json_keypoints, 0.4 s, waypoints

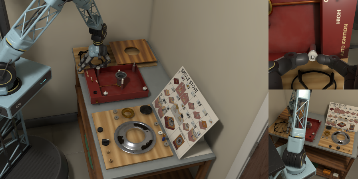R 303 533 78, 0 0 -100, -86 -51 0, 16, tips 0 -22 158, 30 116 165, 0 17 160, -30 111 168. Base. Camera 999 -851 1247, -23 72 -65, 93 37 8
{"arm": {"points": [302.6, 533.5, 198.5, 318.3, 542.4, 78.5, 287.5, 523.9, 78.5], "thumb": [0.0, -21.9, 158.3], "index": [30.3, 115.5, 164.9], "middle": [0.0, 17.3, 160.4], "ring": [-30.3, 111.0, 167.6]}, "base": [0.0, 0.0, 0.000]}

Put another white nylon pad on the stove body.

{"arm": {"points": [303.2, 532.6, 190.8, 312.1, 537.9, 70.8, 294.1, 527.0, 70.9], "thumb": [0.0, -19.8, 156.6], "index": [30.3, 116.5, 164.4], "middle": [0.0, 13.4, 158.6], "ring": [-30.3, 110.7, 167.8]}}
